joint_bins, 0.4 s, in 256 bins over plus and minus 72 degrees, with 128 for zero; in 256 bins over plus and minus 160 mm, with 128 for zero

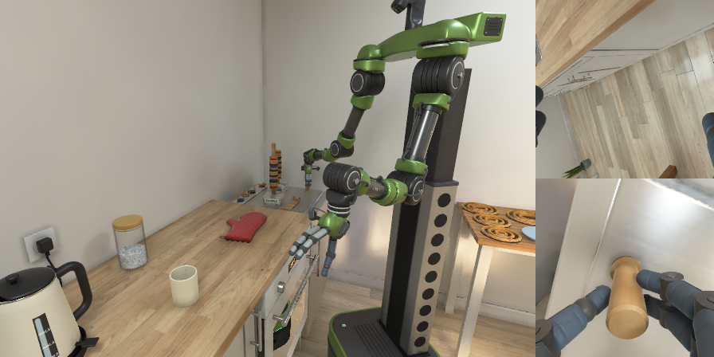R joints 78 20 60 -18 -43 -151, 174 -774 906, 0 -1 -100, 13 99 0, 19, tips 0 -19 146, 12 18 147, -12 17 147. L joints 26 14 98 0 -110 0, 583 463 1096, 61 29 -74, -66 -32 -68, 126, tips 0 75 145, 12 -74 147, -12 -74 147. Torso joints 825. Base. Camera 816 1083 1513, -18 -94 -28, -98 19 -1

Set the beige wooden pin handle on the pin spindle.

126 126 146 130 112 126 6 128 133 127 128 123 127 128 124 127 128 128 128 128 128 128 255 128 128 128 128 128 128 128 128 128 128 128 128 128
